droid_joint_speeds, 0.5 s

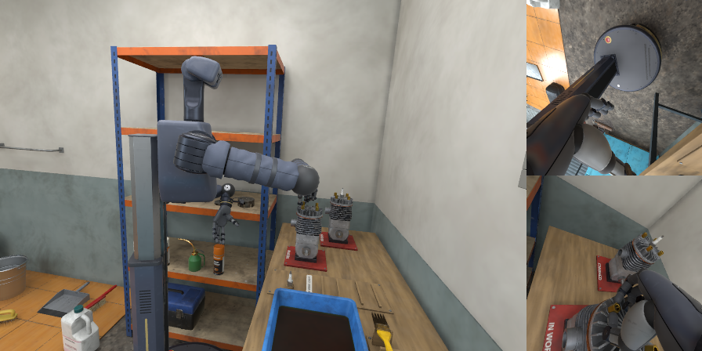R joints 77 6 -87 85 52 -62 46, 545 136 254, 0 0 -100, 78 63 0, 7, tips 17 32 106, 18 63 107, 6 43 74, -10 40 66, -21 39 59. L joints -38 14 9 136 54 -102 136, 199 149 119, 26 -88 -40, 57 -20 80, 96, tips 15 12 123, 21 -106 124, 4 -106 125, -13 -107 122, -28 -104 102. Torso joints 824. Base. Camera 116 -969 602, 20 96 -18, 98 -19 5

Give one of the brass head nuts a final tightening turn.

[0.00, 0.00, 0.00, 0.00, 0.00, 0.00, 0.00, 1.00, 0.002, 0.016, -0.006, 0.004, -0.020, -0.005, 0.002, 0.000, 0.001, 0.000, -0.001, 0.000, 0.000, 0.001, 0.000, 0.00, 0.00, 0.00, 0.00, 0.00, 0.00, 0.00, 0.00, 0.000, 0.000, 0.000, 0.000, 0.000, 0.000, 0.000, 0.000, 0.000, 0.000, 0.000, 0.000, 0.000, 0.000, 0.000, 0.000, 0.000, 0.000, 0.000]
